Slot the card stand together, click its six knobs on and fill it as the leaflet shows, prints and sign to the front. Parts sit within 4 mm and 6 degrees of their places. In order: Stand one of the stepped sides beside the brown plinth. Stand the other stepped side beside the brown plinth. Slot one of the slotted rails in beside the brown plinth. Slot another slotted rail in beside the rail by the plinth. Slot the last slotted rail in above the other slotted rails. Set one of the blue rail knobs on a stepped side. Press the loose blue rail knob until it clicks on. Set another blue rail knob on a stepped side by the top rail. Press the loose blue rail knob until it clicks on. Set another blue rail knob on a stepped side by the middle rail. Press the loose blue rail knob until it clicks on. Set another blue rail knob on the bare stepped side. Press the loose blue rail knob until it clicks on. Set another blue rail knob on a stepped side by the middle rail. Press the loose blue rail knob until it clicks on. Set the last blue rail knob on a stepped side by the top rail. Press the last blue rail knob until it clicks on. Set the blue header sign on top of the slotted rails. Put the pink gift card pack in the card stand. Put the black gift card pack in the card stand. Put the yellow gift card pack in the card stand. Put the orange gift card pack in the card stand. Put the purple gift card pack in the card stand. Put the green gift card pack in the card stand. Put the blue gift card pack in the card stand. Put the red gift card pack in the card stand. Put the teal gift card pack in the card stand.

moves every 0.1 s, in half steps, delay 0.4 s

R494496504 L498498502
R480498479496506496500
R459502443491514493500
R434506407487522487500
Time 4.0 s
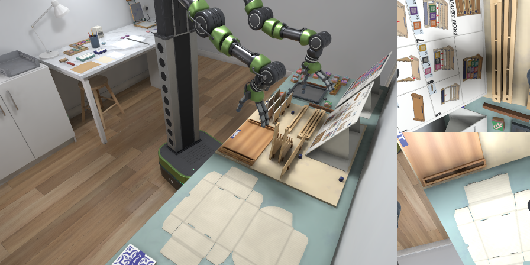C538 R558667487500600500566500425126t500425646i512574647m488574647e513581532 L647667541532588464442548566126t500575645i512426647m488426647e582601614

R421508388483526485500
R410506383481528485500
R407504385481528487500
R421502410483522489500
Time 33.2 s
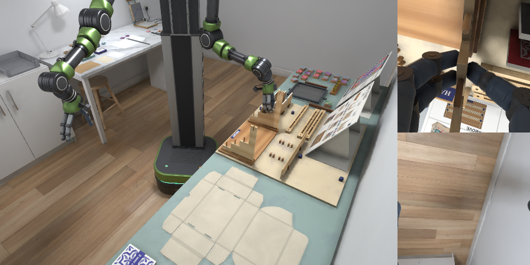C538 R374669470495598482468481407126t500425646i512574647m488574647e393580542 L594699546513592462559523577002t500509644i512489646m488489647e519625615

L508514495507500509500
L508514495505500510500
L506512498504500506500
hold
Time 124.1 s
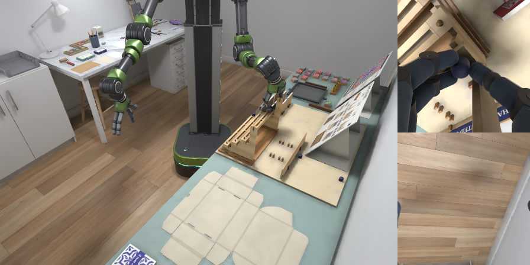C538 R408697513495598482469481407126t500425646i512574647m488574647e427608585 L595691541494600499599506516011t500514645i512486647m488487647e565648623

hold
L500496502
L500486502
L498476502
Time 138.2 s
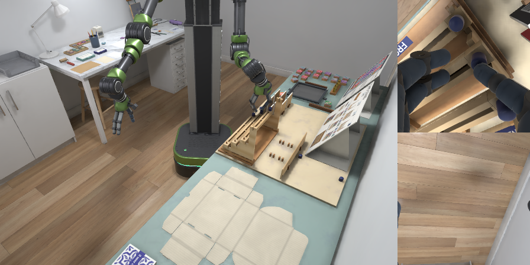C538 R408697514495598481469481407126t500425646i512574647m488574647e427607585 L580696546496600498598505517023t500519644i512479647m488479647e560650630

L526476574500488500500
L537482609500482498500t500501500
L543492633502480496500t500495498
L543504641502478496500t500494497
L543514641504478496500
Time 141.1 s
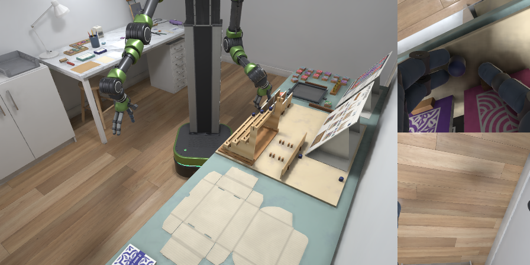C538 R408697513495598482469481407126t500425646i512574647m488574647e427607585 L596723593500600500591500542029t500524646i512478647m488478647e554652667

Lt500494500i500505500m500505500
Lt500494500i500505500m500505500
Lt500494500i500505500m500505500
Lt500494500i500505500m500505500
Lt500494500i500506500m500505500
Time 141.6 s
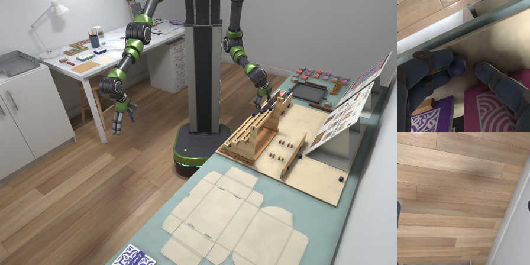C538 R408697513495598482469481407126t500425646i512574647m488574647e427607585 L596724593500600500591500542021t500519646i512481647m488481647e554652667

Lt500499500i500503500m500501500
Lt500495498i500503499m500503499
Lt500492496i500505497m500506497
L498498500500502500500t500490495i500506497m500507497
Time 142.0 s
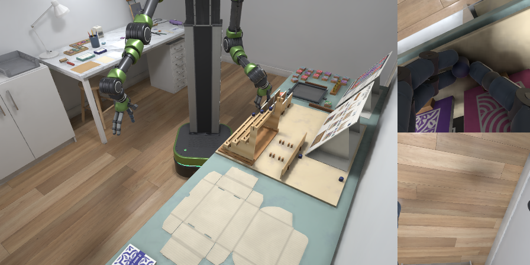C538 R408697513495598482469481407126t500425646i512574647m488574647e427607585 L596724593500600500591500542010t500513646i512487647m488486647e554652667

L481482493500508500500t500493497i500505498m500506498
L461464483500516502500m500506498
L431456469500530502500i500506498
L404458457500540502500m500507497
L388466449500548502500t500493497
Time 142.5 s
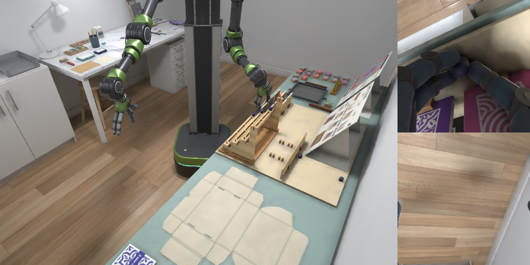C538 R408697513495598482469481407126t500425646i512574647m488574647e427607585 L596724593500600500591500542008t500512645i512487647m488487647e554652667

L377472446498552502500t500492497i500507497m500508497
L375476444498554504500t500491496i500508497
L373476444500554504500
L375478442500552504500i500507497
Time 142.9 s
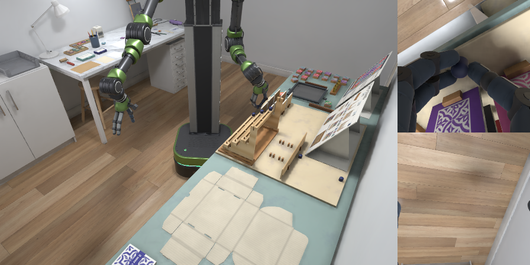C538 R408697514495598482469481407126t500425646i512574647m488574647e427607585 L587718589500600500596500530008t500512645i512487647m488486647e556652668

L379480441500552504500
L386480435500554504500
L394480430500554504500
L406480423500554504500
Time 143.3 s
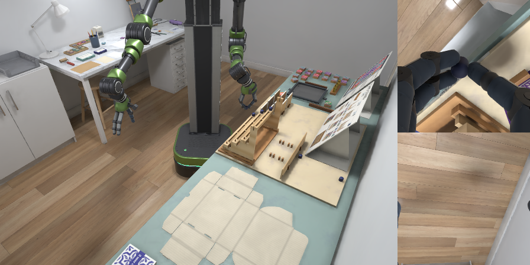C538 R408697513495598482469481407126t500425646i512574647m488574647e427607585 L568714580500600500600500502007t500511645i512487647m488487647e560652666

L419480416500554504500
L432480407500554504500
L444478400500552504500
L457480391500552502500
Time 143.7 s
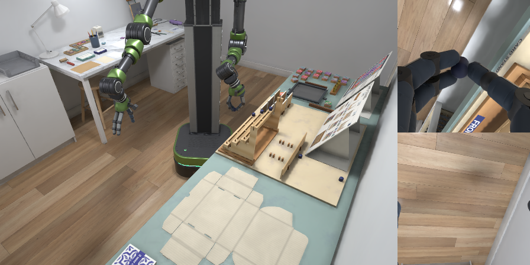C538 R408697513495598482469481407126t500425646i512574647m488574647e427607585 L550711570499600501596502473007t500511645i512487646m488487647e560653657

L469478384500552502500
L482480375498554502500
L492478370498554502500
L499480366498552502500
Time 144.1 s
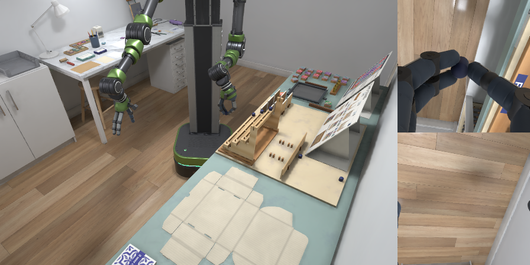C538 R408697513495598482469481407126t500425646i512574647m488574647e427607585 L538708556498600502585503447007t500511645i512487646m488487647e556653645

L503480365500552502500
L503482363500552502500
L503482363500552502500
L504486369498552502500
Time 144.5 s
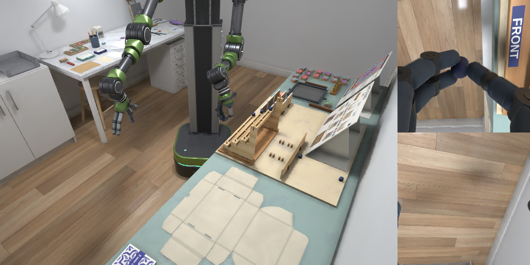C538 R408697513495598482469481407126t500425646i512574647m488574647e427608585 L533705537497600504566505425007t500511645i512487646m488487647e551650630

L504492377498548502500
L504504401498538502500
L504514427498528500500
L503514460
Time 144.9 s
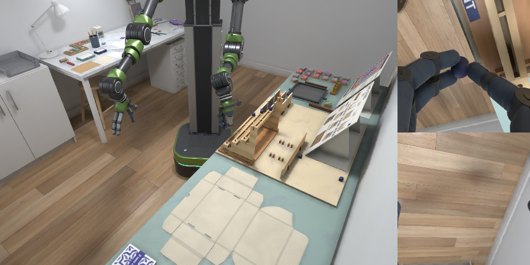C538 R408697513495598482469481407126t500425646i512574647m488574647e427608585 L533703515498600506542506409007t500511645i512487646m488487647e548643612

L503508482498508500500
hold
Lt500492497i500508497m500509496
hold
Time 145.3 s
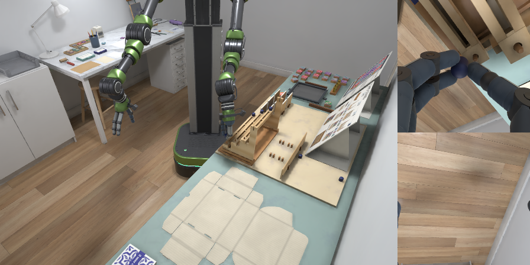C538 R408697513495598482469481407126t500425646i512574647m488574647e427608586 L534703498499600507520507402007t500511645i512487646m488487647e547633596

hold
L502506502
L502510500
L502512500500502498500
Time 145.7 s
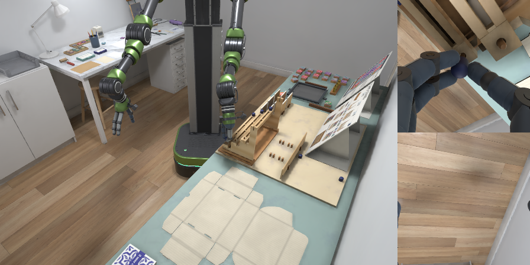C538 R408697513495598482469481407126t500425646i512574647m488574647e427608586 L534704495499600506517506402007t500511645i512487646m488487647e547631593

L502510502
L502506502
L502504502
hold
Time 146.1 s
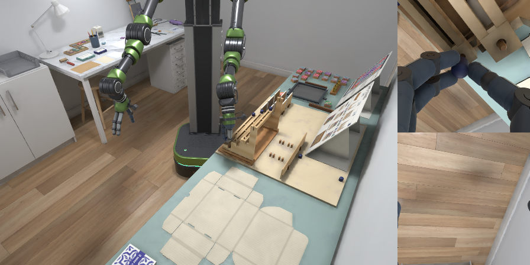C538 R408697513495598482469481407126t500425646i512574647m488574647e427608586 L534705495499600506517506402007t500512645i512488646m488487646e547631593

L504500502
L500500504
L496502506
L498504504
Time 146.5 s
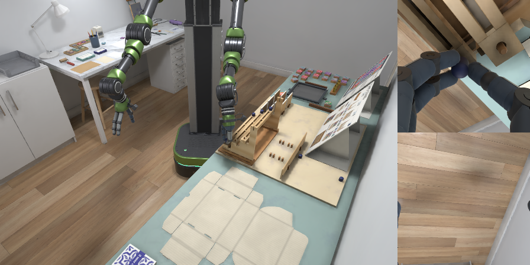C538 R408697513495598482469481407126t500425646i512574647m488574647e427608586 L534707495500600506516506401007t500512645i512488646m488487646e547630592

L500506502
L502506502
hold
L502500502
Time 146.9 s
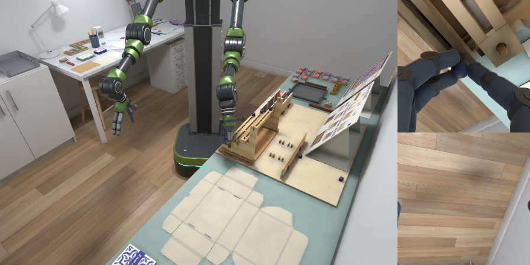C538 R408697513495598482469481407126t500425646i512574647m488574647e427608586 L534707495500600506516506401007t500512645i512488646m488487646e547630592

hold
hold
hold
hold
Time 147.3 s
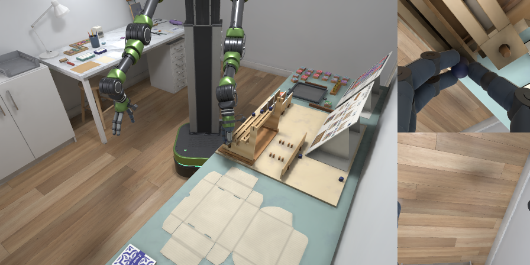C538 R408697513495598482469481407126t500425646i512574647m488574647e427608586 L534708495500600506516506401007t500512645i512488646m488487646e547630592

L502496502
hold
Lm500507498
L502496504
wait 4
Lt500496499i500504499m500504499
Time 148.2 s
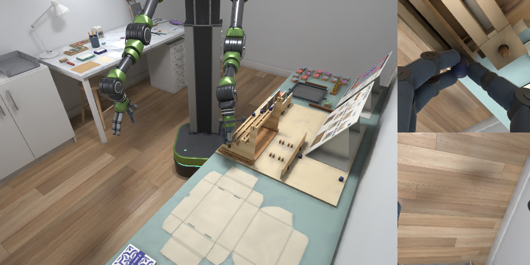C538 R408697513495598482469481407126t500425646i512574647m488574647e427608586 L534708495500600506516506401007t500511645i512488646m488487646e547630592

Lt500499500i500501500m500501500
Lt500501500i500498500m500498500
Lt500503500i500497500m500497500
Lt500504499i500496499m500496499
Lt500509500i500492500m500493500
Li500494500
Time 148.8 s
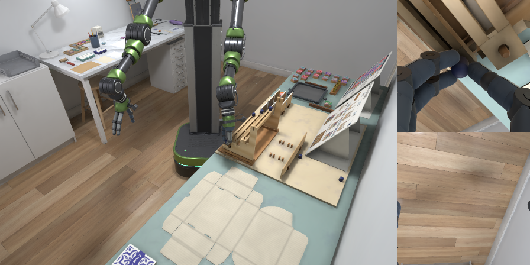C538 R408697513495598482469481407126t500425646i512574647m488574647e427608586 L534708495500600506516506401008t500512646i512487647m488487647e547630592

Lt500505500i500496500m500497500
Li500499500m500499500
hold
L500492502
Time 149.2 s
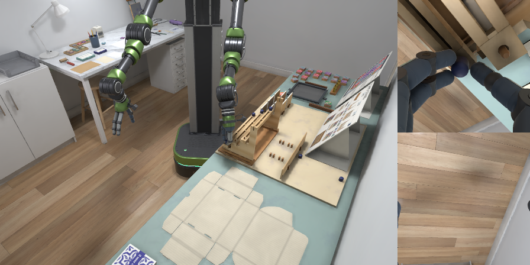C538 R408697513495598482469481407126t500425646i512574647m488574647e427608586 L534708495500600506516506401017t500517645i512483646m488482646e547630592

L500480502
L499472512
L496470528
L495478539
L495488541
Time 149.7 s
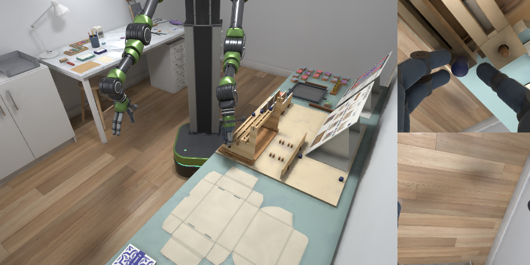C538 R408697513495598482469481407126t500425646i512574647m488574647e427608586 L534708495500600506516506401026t500522645i512479646m488479646e547630592

L497500532
L499510518
L501518508
L502524502
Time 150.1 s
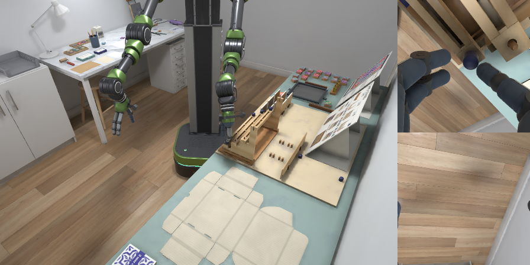C538 R408697513495598482469481407126t500425646i512574647m488574647e427608586 L533704498500600506516506401026t500522645i512479646m488479646e548634596

L502528502t500501501
Lt500503501
Lt500504502
Lt500506503
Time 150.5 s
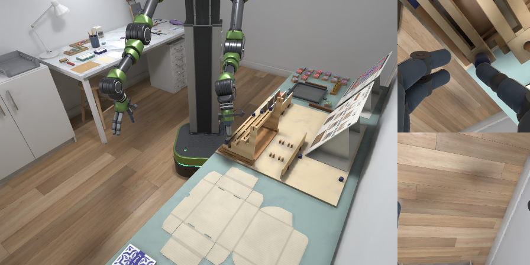C538 R408697513495598482469481407126t500425646i512574647m488574647e427608585 L533704501500600505516505401024t500521645i512479646m488479646e548636600

Lt500507503
Lt500508504
Lt500509504
Lt500510504
Lt500511504
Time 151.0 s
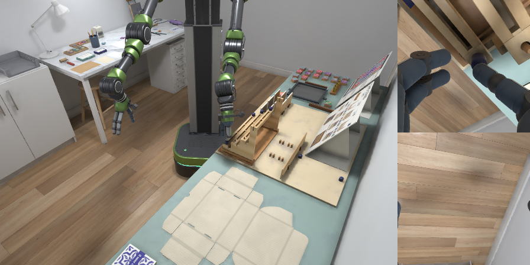C538 R408697514495598482469481407126t500425646i512574647m488574647e427607585 L533705500500600504516504401021t500518643i512479646m488479646e548635599

Lt500512504
Lt500512505
L503510510t500513505
L505486510t500514505
L516464525
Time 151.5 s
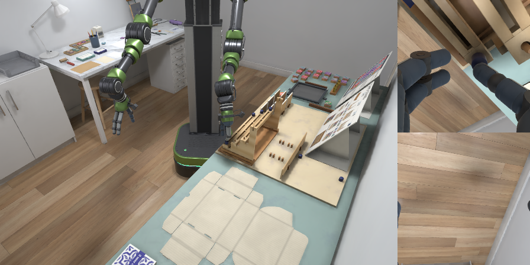C538 R408697514495598482469481407126t500425646i512574647m488574647e427607585 L533705500500600503516503401022t500518644i512479646m488479646e548635599

L534448545t500512503
L547440564t500499499
L554446578t500492497
L550460576t500491497
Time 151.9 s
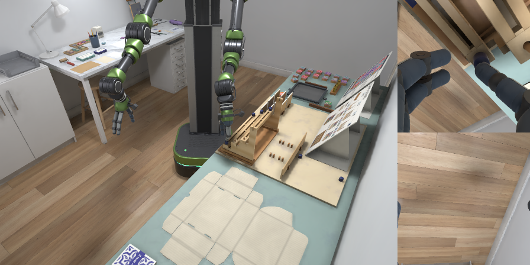C538 R408697514495598482469481407126t500425646i512574647m488574647e427607585 L533704501500600504516504401025t500521646i512479646m488479646e548636600

L543472565
L532482546t500497499
L520490526
hold
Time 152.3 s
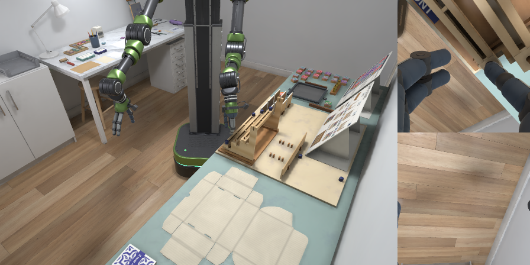C538 R408697513495598482469481407126t500425646i512574647m488574647e427608585 L539697508500600505516505401032t500528648i512479646m488479646e551642609

hold
hold
hold
hold
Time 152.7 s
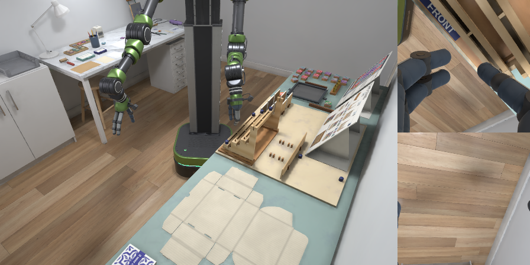C538 R408697513495598482469481407126t500425646i512574647m488574647e427608585 L544693517500600505516505401026t500522646i512479646m488479646e554646616

B501499500
B505498500
B511496500
B518493500
B524491500
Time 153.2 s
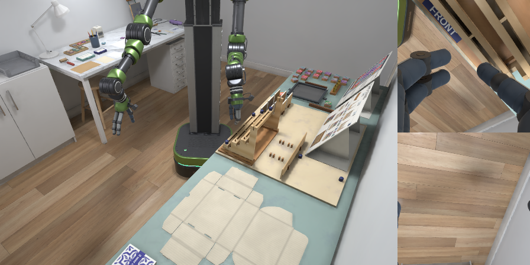C538 R408697513495598482469481407126t500425646i512574647m488574647e427608585 L545693517500600506516506401026t500522646i512479646m488479646e554646617

B529489500
B534487499
B539485499
B543483500
